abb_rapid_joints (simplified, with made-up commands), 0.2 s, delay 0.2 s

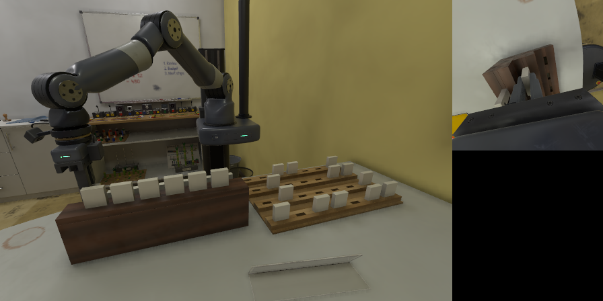R joints 38 68 44 0 69 -133, 551 -389 126, -1 0 -100, -100 -9 1, 12. Torso joints 534. Base. Camera 1018 -149 359, -93 17 -32, 19 98 -3
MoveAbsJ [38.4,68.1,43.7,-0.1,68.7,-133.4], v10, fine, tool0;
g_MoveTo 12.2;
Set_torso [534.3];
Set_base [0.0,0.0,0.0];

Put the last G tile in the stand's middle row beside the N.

MoveAbsJ [38.3,70.0,43.8,-0.1,66.5,-133.4], v50, fine, tool0;
g_MoveTo 0.0;
Set_base [0.0,0.1,0.0];
